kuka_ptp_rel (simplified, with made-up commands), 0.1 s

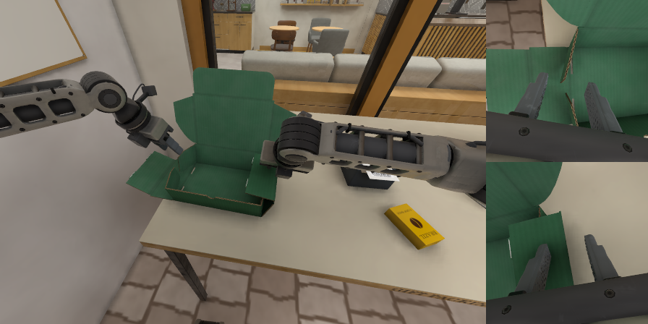R joints 78 28 -86 111 46 -88 90, 488 -62 96, 55 0 -83, -11 -99 -7, 44. L joints 92 61 -95 103 86 -62 22, 514 249 118, 36 -23 -90, -38 -92 9, 48. Torso joints 346. Base. Head 5 43. Camera 122 7 445, 73 6 -68, 9 -100 0

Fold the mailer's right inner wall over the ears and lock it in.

R: GRIP(44.8)
L: PTP_REL {A1 -0.98, A2 1.10, A3 -0.58, A4 3.90, A5 -7.30, A6 2.14, A7 7.62}
L: GRIP(53.1)
